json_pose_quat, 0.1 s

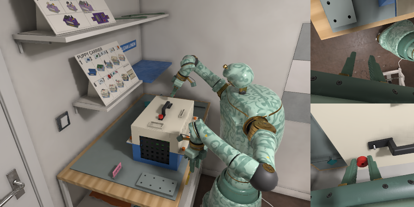R 453 -155 1191, 36 -20 -91, 38 92 -6, 25. L 398 303 1019, 0 2 -100, -76 -65 -2, 30. Base. Camera 597 1039 1728, -2 -89 -45, -100 3 -1
{"right": {"position": [0.453, -0.155, 1.191], "rotation": [0.198, 0.182, 0.961, -0.067], "gripper": 0.025}, "left": {"position": [0.398, 0.303, 1.019], "rotation": [0.009, -0.909, 0.416, 0.002], "gripper": 0.030}, "base": [0.000, 0.000, 0.000]}

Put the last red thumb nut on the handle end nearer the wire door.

{"right": {"position": [0.467, -0.130, 1.178], "rotation": [0.176, 0.188, 0.966, -0.037], "gripper": 0.000}, "left": {"position": [0.398, 0.302, 1.019]}}
